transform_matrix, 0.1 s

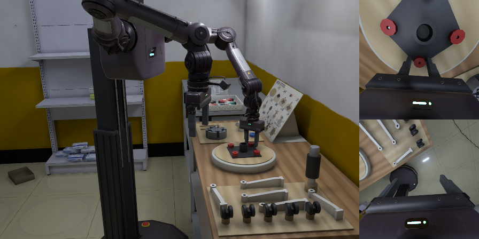R 442 -321 337, 0 0 -100, 0 -100 0, 110. L 498 267 67, 0 1 -100, -96 28 0, 40. Base. Camera 798 -1302 693, -38 88 -30, 92 39 -3
right matrix: 1.000 0.000 -0.002 0.442 0.000 -1.000 -0.001 -0.321 -0.002 0.001 -1.000 0.337; gripper: 0.110
left matrix: -0.284 -0.959 0.003 0.498 -0.959 0.284 0.005 0.267 -0.006 -0.002 -1.000 0.067; gripper: 0.040
base: 0.000 0.000 0.000

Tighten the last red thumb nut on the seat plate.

right matrix: 1.000 0.000 -0.001 0.442 0.000 -1.000 -0.001 -0.321 -0.001 0.001 -1.000 0.337
left matrix: -0.185 -0.983 0.000 0.498 -0.983 0.185 0.002 0.267 -0.002 0.000 -1.000 0.066
